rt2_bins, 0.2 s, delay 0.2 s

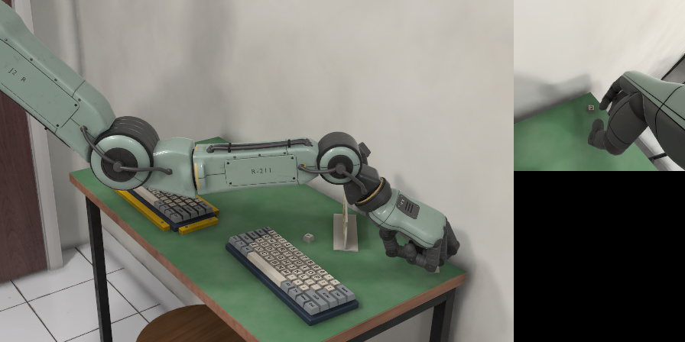R 864 -42 26, 17 24 -96, 90 -44 6, 11, tips 22 35 129, 23 78 130, 8 53 90, -13 48 80. Base. Camera 506 -1043 650, 6 91 -41, 100 -7 1

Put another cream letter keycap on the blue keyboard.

0 135 128 124 125 129 143 231 128 128 128 128 128 128 128 128 128 128 128 128 128 128 128
